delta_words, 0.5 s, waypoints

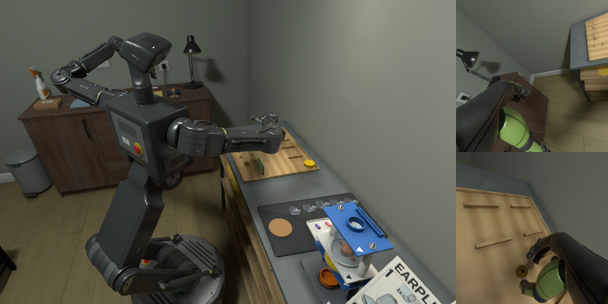R 234 766 1245, -1 100 -1, 63 1 77, 38, tips 15 20 124, 24 73 125, 6 73 125, -10 40 66, -21 39 60. L -458 431 1397, 0 100 0, -67 0 -74, 96, tips 15 12 123, 21 -106 124, 4 -106 125, -13 -107 122, -28 -104 102. Base. Camera 815, -1 55 84, 100 3 0

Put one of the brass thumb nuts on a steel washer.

R down 32 near 2 tipright 1 open 1t500500500r500500500l500500500 L right 0 tipaway 0
